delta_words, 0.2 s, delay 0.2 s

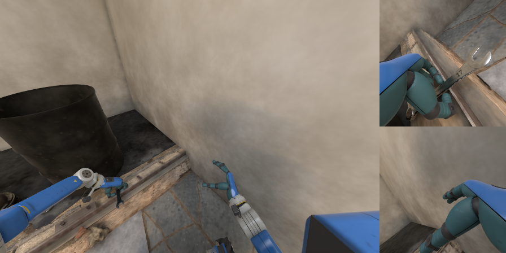R 95 509 352, -84 14 53, 48 -26 83, 96, tips 15 -12 123, 21 106 124, 4 106 125. L -401 725 372, 0 100 -8, -80 -5 -60, 14, tips 17 -25 106, 18 -63 107, 6 -44 64. Base. Head -10 35. Camera 883, 0 57 82, 100 0 0

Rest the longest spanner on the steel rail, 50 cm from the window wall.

R right 0 L up 3 tipaway 0 open 5t500502500i499493500m500501510 B500500500 E500500
